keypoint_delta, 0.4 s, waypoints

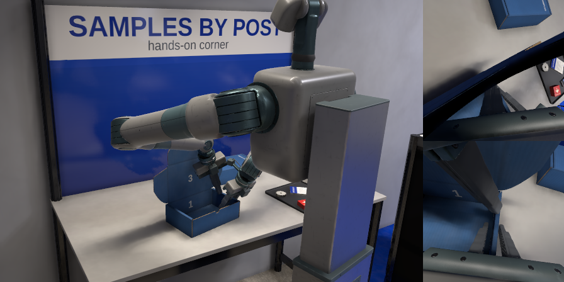R 78 764 1524, -36 85 40, 74 0 67, 30. L 49 704 1547, 28 91 31, 87 -38 32, 0. Base. Camera 1589, 1 30 95, 100 -3 0

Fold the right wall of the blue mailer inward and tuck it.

R511440490507511480521512490 L500477498492505496491504495 B500500500
